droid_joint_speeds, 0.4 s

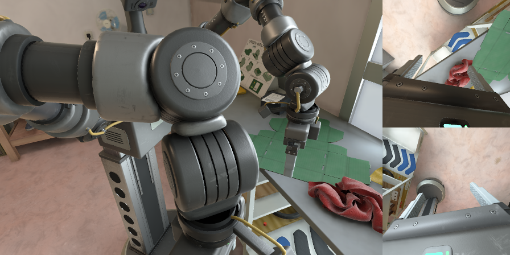R joints -35 136 38 105 -73 33 138, 479 -415 297, 0 0 -100, 0 -100 0, 110. L joints 132 -13 -138 87 -32 44 -165, 527 -22 234, 0 0 -100, 0 100 0, 110. Torso joints 726. Base. Camera 560 -569 654, -45 72 -53, 87 48 -7

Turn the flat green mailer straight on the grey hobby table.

[0.00, 0.01, 0.00, 0.00, 0.00, 0.00, 0.01, 0.00, 0.00, 0.01, 0.00, 0.01, 0.00, -0.01, 0.00, 0.00, 0.000, 0.000, 0.000, 0.626]
